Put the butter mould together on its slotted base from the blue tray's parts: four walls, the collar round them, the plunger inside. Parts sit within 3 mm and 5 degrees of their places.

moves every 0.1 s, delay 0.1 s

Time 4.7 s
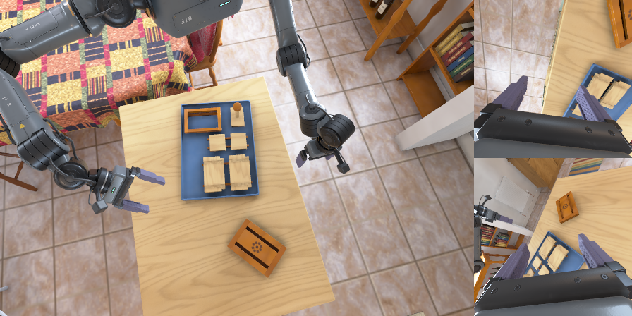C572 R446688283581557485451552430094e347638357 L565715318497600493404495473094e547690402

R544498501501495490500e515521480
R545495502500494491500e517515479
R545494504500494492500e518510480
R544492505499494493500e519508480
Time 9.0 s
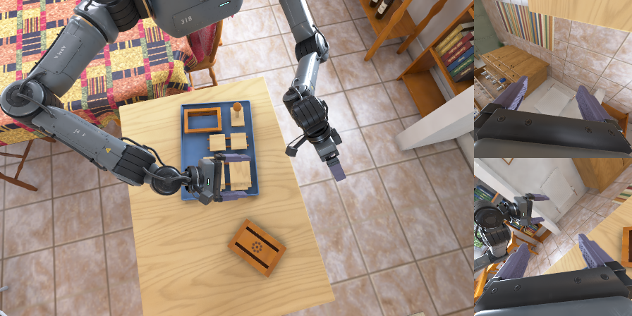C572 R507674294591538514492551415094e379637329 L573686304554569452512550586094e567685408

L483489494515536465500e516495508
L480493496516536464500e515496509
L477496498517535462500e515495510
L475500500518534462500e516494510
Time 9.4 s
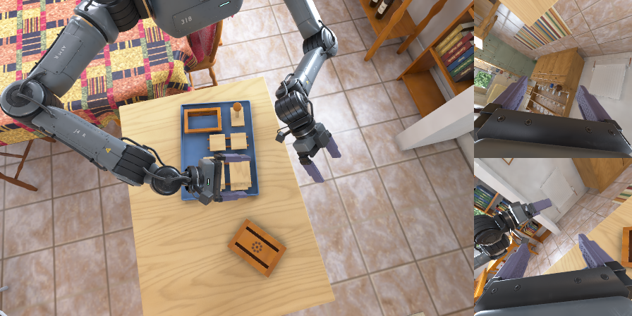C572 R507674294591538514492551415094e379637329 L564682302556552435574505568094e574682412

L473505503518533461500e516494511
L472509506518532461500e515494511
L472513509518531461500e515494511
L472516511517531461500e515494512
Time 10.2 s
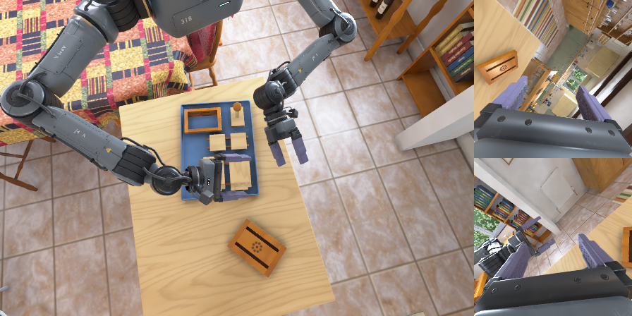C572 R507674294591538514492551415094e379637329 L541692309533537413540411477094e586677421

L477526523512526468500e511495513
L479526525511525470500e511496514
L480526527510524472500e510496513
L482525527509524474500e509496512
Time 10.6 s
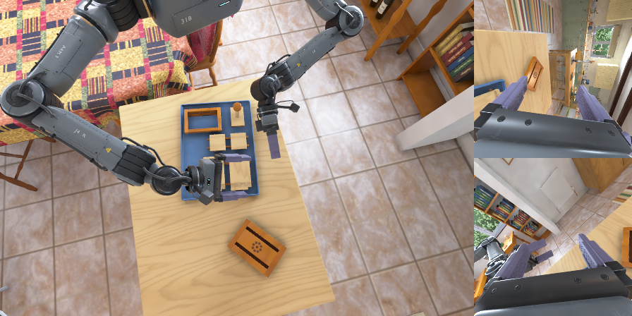C572 R507674294591538514492551415094e379637329 L530705321515542410473415456094e592674427

L484523527507522476500e509495512
L486522526506520479500e508496511
L487520526506519481500e507496510
L489517524505517483500e506496509
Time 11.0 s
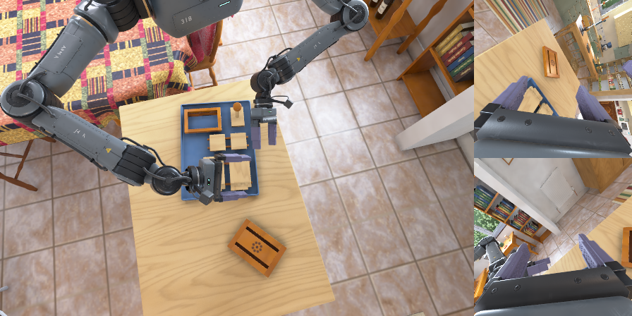C572 R507674294591538514492551415094e379637329 L523715333502548413432436463094e595672432

L491515522504515486500e505496508
L492514519503513489500e505496507
L493511517503511491500e504497506
L494508514502509492500e503498505
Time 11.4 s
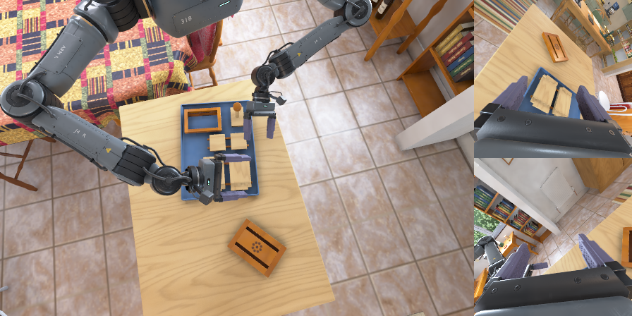C572 R507674294591538514492551415094e379637329 L519722342493554416414454477094e597670435

L496507510501507494500e502499504
L498505507501505496500
L499502504
hold
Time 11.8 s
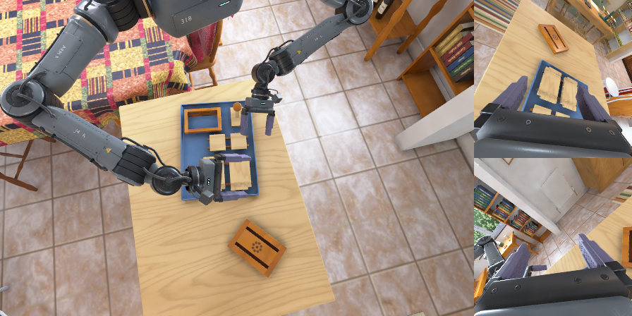C572 R507674294591538514492551415094e379637329 L517724346490556418409462485094e598669436

hold
R502502494500498501460 L495508497501501497500
R504505489500496502460 L490517493503502493500
R505507484500495504460 L485524489504503490500
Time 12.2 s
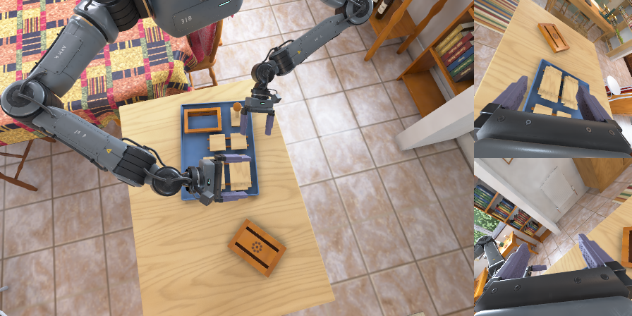C572 R508675293591539516493551414094e382636327 L516727346491558419407465486094e595671433

R506508482500494505500 L482530487505504487500
R507507483500494505460 L480533486505504486500
R506506485500496504464 L481531486505504487500
R504505488500497503500 L483528489504503489500
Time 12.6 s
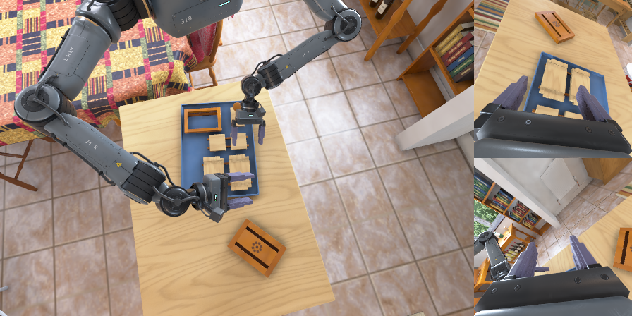C572 R510678285586545524497551414054e394634323 L508740339498564423402485489094e584678420

R503505492500497502500 L487522491503503490500
R502502496 L490517494503502492500
L493512496503501495500
L495507498
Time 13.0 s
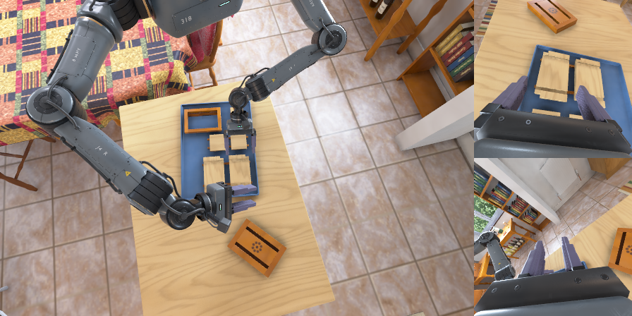C572 R511680282584547527499551414034e398633322 L502749336505568427400499493094e576682414

hold
hold
hold
L501509496
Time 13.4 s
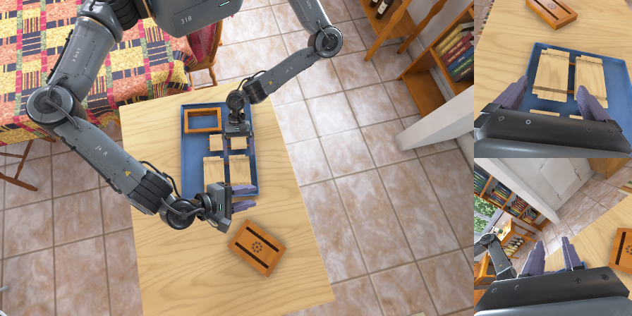C572 R511680282584547526499551414034e398633322 L502750335505568427400500493094e575683414

L501519492
R500500499 L500523492
L500524494
L501520497
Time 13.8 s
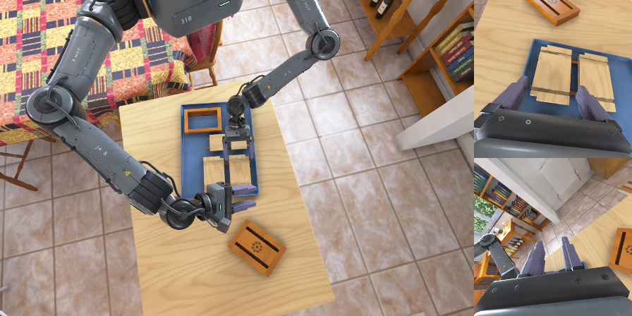C572 R511680282584547526499551414034e398633322 L502758332505568427400500493094e571683411

L500514499
L500507500
hold
hold
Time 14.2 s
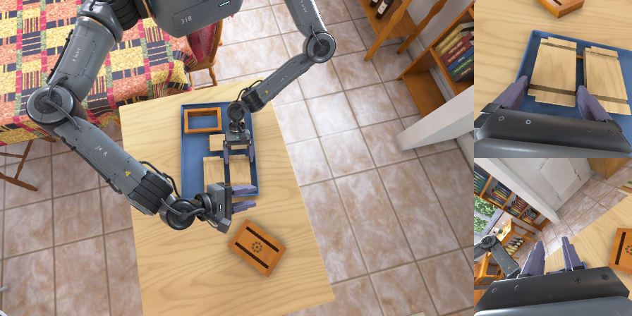C572 R511680282584547526499551414034e398633322 L502763332505568427400500493094e570684410

L500500500500500499460
L500500500500500499460
L500500500500500500460
hold
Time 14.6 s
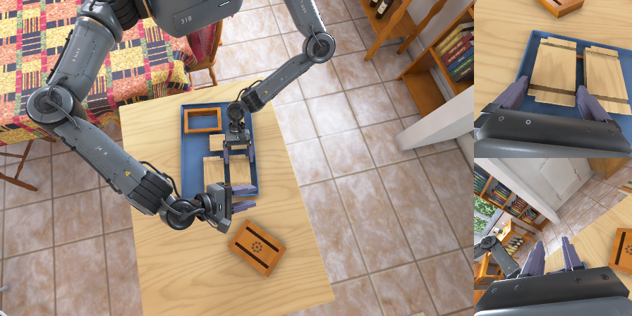C572 R511680282584547526499551414034e398633322 L502763332505568427400500493085e570684410

L500500500500500500490
L500500500500500500490
L500500500500500500490
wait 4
R503504503 L500490500
R507509505 L500479500
R511513508 L503472498498503499500
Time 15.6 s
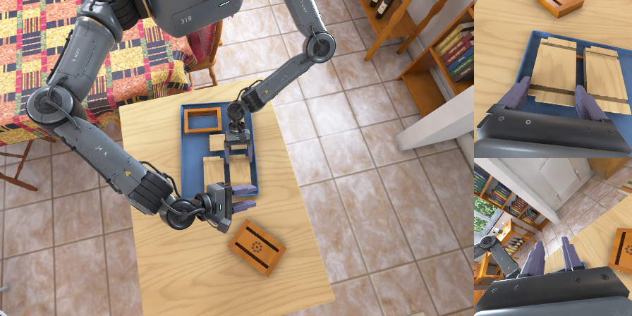C572 R512681283584547526498551414034e398634322 L502760332505568427400500493085e572683411

R513516510 L506470495496506497500
R515519511 L510476492494510494500
R516520511 L512484489493513493500
R517520511 L514487489492514492500
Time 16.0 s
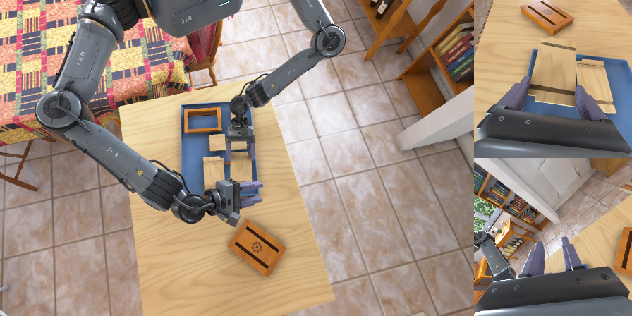C572 R517687287584547526499551414034e401637321 L504750330502564424400505502085e576676410

R516520511 L514487489492514492500
R513518510 L514487489492514492500
R512516509 L514487489492514492500e511484503
R510512507 L514487489492514493500e513492509
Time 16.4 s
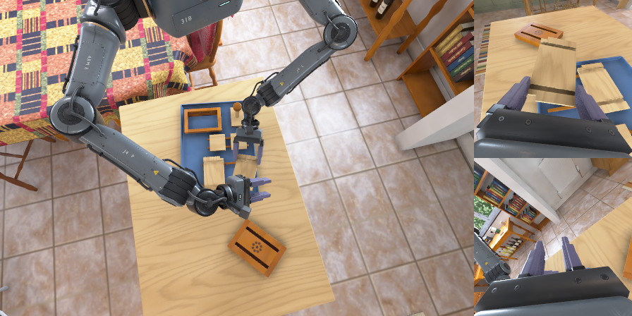C572 R524696291584547526499551414034e405642321 L511745325492555417404519522085e581663406

R508511506 L514488490492514493500e513494511
R507508504 L514487490492514492500e513497513
R505506504 L513487490492514492500e512498513
R503504503 L514487490492514492500e511497512
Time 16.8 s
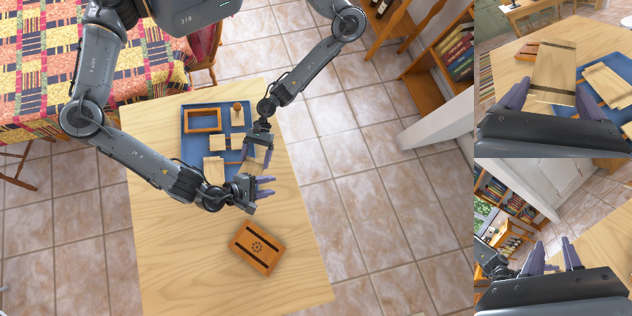C572 R529701294584547526499551414034e408645321 L517738320478546414416535541085e588660412

L514487490492514492500e511498513
L513488490492514493500e509498511
L513488491492514493500e507495507
L514487490492514492500
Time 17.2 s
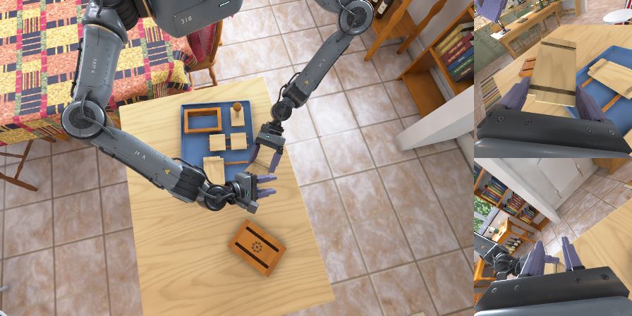C572 R529702295584547526499551414034e409645321 L523733316464540416431550553085e592658416

L514488491492514492500e504492502
L513488491492514492500e504496504
L513489492492514492500e503497503
L514489491492514493500e501492499
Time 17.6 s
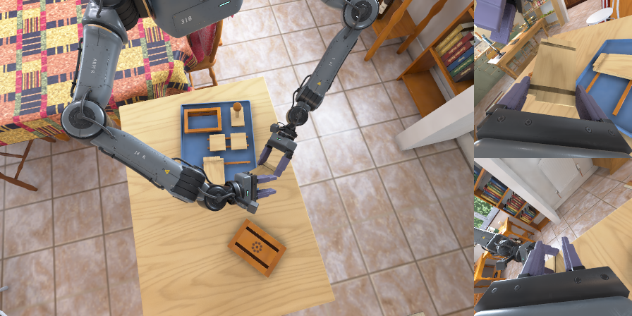C572 R529702295584547526499551414034e409645321 L529728312451535420451565559085e593655418

L514488491492514493500
L513488491492514492500
L513489492493514492500
L513488492493514493500
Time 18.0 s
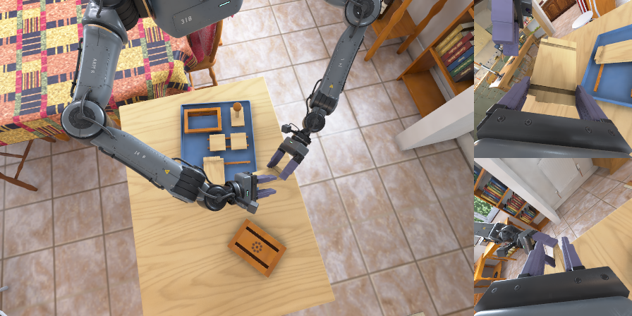C572 R529702295584547526499551414034e408645321 L535723308438533429473576559085e592651415

L513489492493513493500
L511491493493511494500
L510493494494510495500
L507495496496508496500
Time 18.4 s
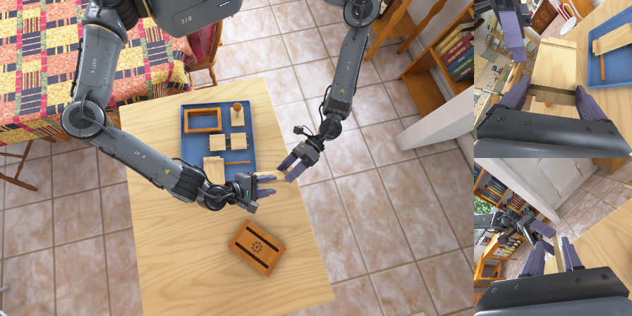C572 R529702295584547526499551414034e409645321 L541718305429533438492584554085e590650411

L505496497497505497500
L503497498
L501499499
L500500500500500500500
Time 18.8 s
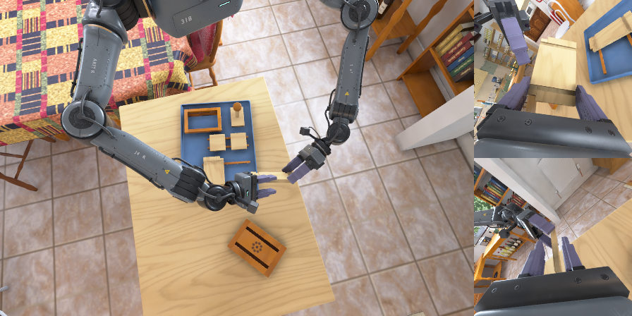C572 R529702295584547526499551414034e409645321 L542717304426533442499586551085e589649410

L500500500
R501501500
R506507504
R511514508
R511515508501500500500
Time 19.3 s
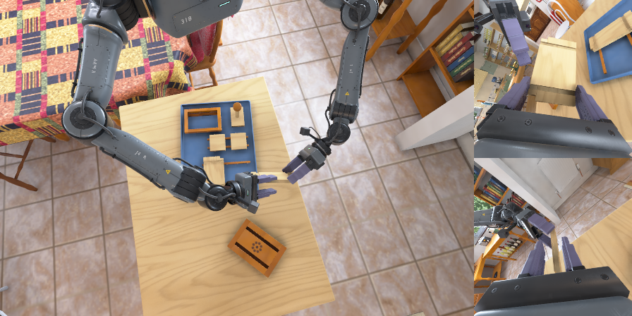C572 R531704296584547526499551414034e411647321 L542717304426534442499586551085e589649410

R509511506
R505506504
hold
hold
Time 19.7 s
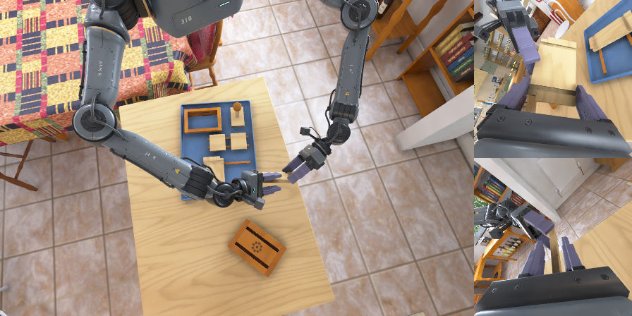C572 R534708299584547527499552414034e413649321 L543717304426534442499586551085e589649410

R500500499500500500466
hold
R500500500
hold
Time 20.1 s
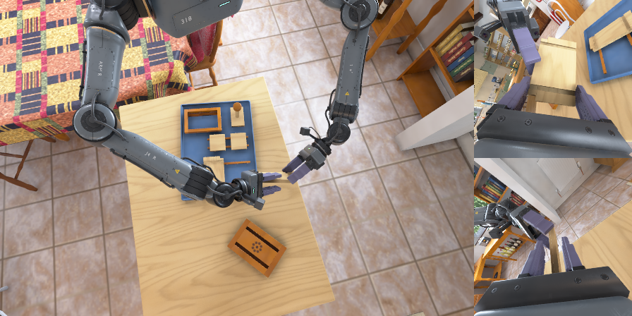C572 R534708298584547527499552414034e413649321 L543717304426534442499586551085e589649410

hold
hold
hold
hold
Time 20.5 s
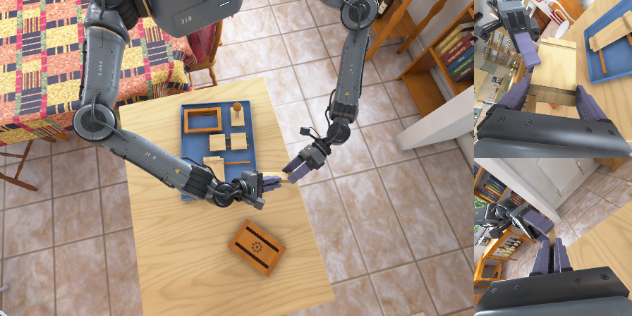C572 R534708298584547527499552414011e413649321 L543717304426534442499586551085e589649410

hold
hold
L500500500500500500510
hold
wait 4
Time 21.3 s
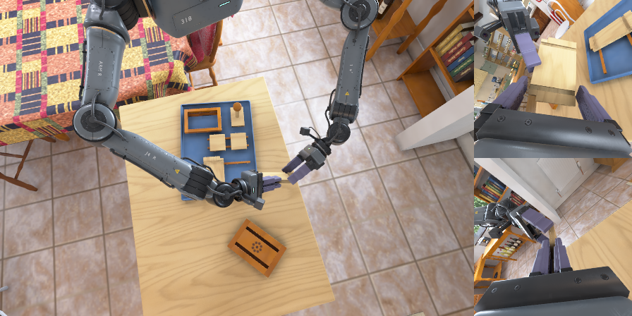C572 R534708298584547527499552414011e413649321 L543717304426534442499586551094e589649410

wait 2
L506496507
R500500499 L512491515
R499503493497502501500 L520486521501498501500
R497507486494504502500 L523482522502496503460
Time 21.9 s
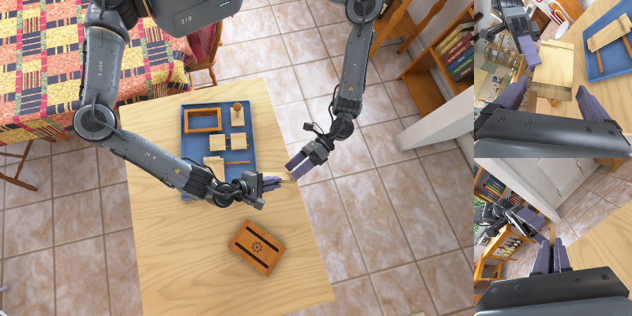C572 R534709297584548525497550413011e413649321 L548713310427533441498586552094e594645416

R495511478491507503500 L524482515505491505460
R493513471489509504500 L523484506507487507460
R491514468488509505500 L521485501508486509460
R491515467487509505500 L521485501508485509460
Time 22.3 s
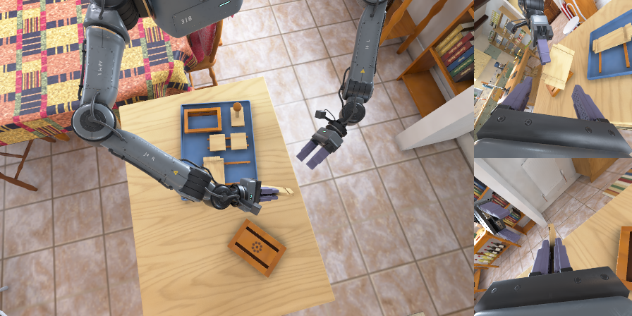C572 R531714285583555507484535408011e412649321 L558706314434532432480579557063e600639426

R492515467487509504500 L521485501508485508471
R492515467487510504500 L521486501507485508500e510497522
R491515468487510505500 L522486501507485508500e509498522
R491514468487510505500 L522487502508485508500
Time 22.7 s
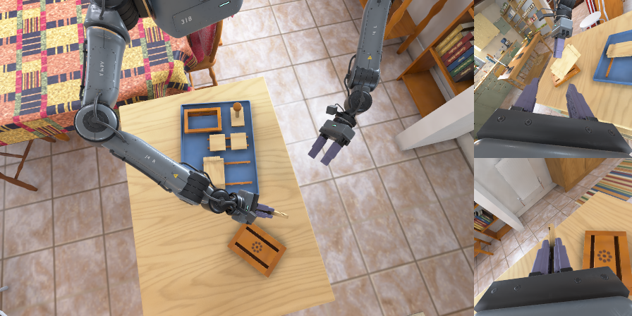C572 R527721271578560483469515406011e414650321 L567700315447533422456568559054e605637436

R491514467487510504500 L522485501508485508500
R491514467487509504500e509504501 L521486501508485508500
R490514468487509505500 L521487502508485508500
R491513468486510505500 L521486502508485508500
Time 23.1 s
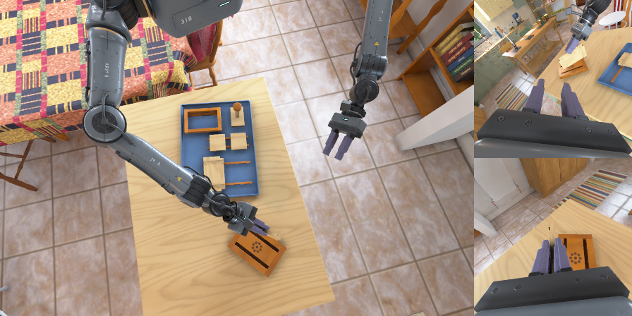C572 R523727256570559461456494411011e418652321 L577694315462538416435554554034e607633443

R490514469487510504500 L522486502508485508500
R492514471488509504500 L521487502507486508500
R493517477491507503500 L518489502506487507500
R495521485493505502500 L516491502506489506500
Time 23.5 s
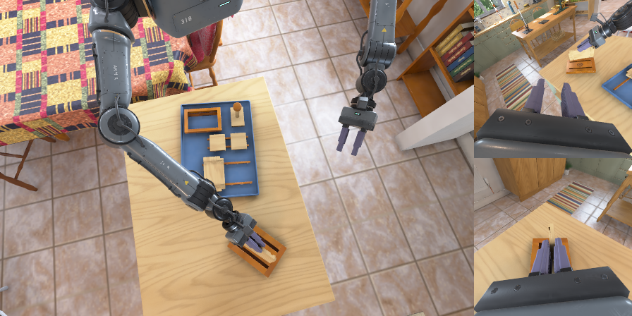C572 R520734244561555442445476420011e424658323 L586688316476543413419540543034e608630448

R497521492 L512493501505492504500
R499516497 L508494501503494503500
R500508499 L504497500
hold
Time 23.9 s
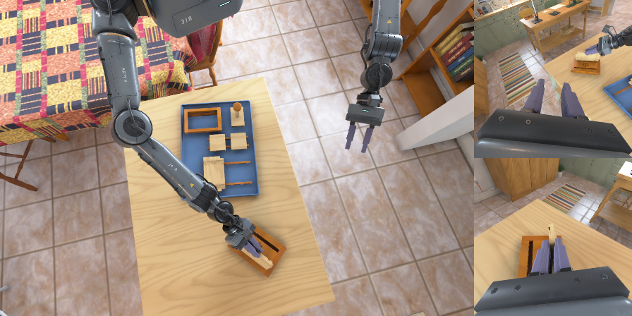C572 R519741242559553439444473422011e428663325 L590685317481546413414534537034e608628449

R500500500
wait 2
R500501500
R501503500499501500500
R501504500
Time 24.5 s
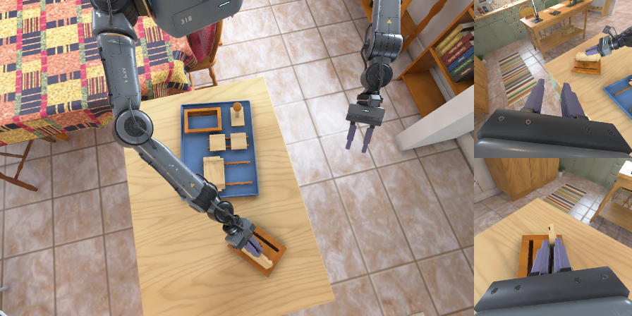C572 R519741241559553439444473422011e429664325 L590686317481546413414534537034e608628449

R501504500500500500500
R501502499
R503500499
R502500499499500499500
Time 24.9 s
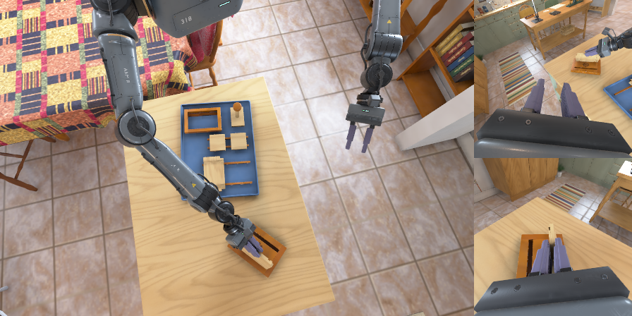C572 R519743241559553439444473422011e430665326 L589686317481546413414534537034e608628449

R500501501498500498500
R500501502
R501501502500500499500
R500500500502500498500
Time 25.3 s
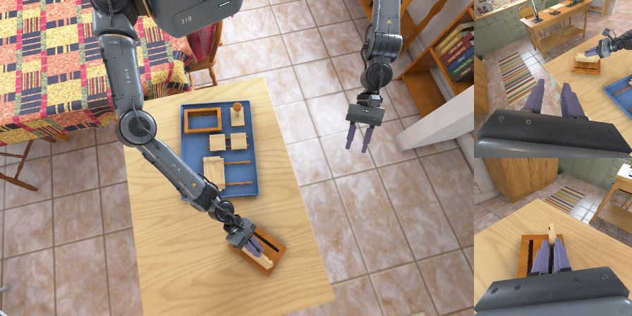C572 R519743242560551438443472423011e430666326 L589686317481546413414534537034e608628449

R498500498505500496500
R497500497506500496500
R497501497505500496500
R497501497505500496500
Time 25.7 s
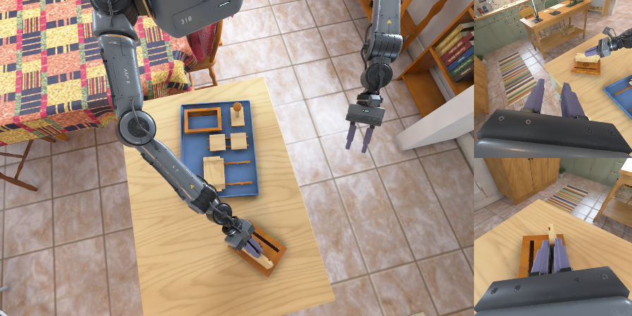C572 R519743241562552442442480421011e429667326 L590686317481546413414534537034e608628449

R497501497505500496500
R498501497505500497500
R498501497505500497500
R498501496504500496500
